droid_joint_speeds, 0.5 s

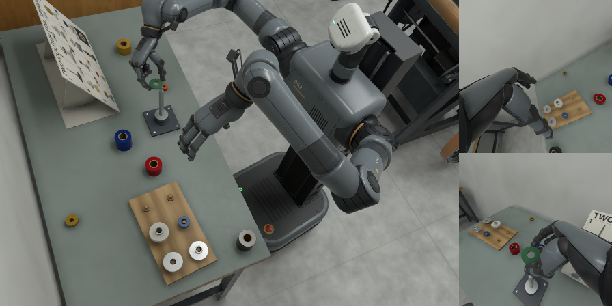R joints -12 84 31 119 110 -68 30, 486 -335 1025, -11 53 -84, 99 11 -6, 25, tips 18 16 124, 26 71 125, 6 44 67, -13 42 59. L joints 110 49 -54 79 -101 103 -128, 534 13 1235, 0 0 -100, -100 0 0, 96, tips 17 13 122, 29 -106 123, 6 -107 125, -18 -107 121. Torso joints 555. Base. Camera 870 414 2058, -38 -35 -86, -82 55 14

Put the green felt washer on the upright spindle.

[-0.18, -0.22, 0.11, 0.11, -0.10, -0.04, -0.08, 0.90, 0.001, 0.000, -0.002, 0.000, 0.000, 0.000, 0.000, 0.002, -0.003, 0.000, 0.002, -0.005, 0.00, 0.00, 0.00, 0.00, 0.00, 0.00, 0.00, 0.00, 0.000, 0.000, 0.000, 0.000, 0.000, 0.000, 0.000, 0.000, 0.000, 0.000, 0.000, 0.000, 0.000, 0.000, 0.000, 0.000]
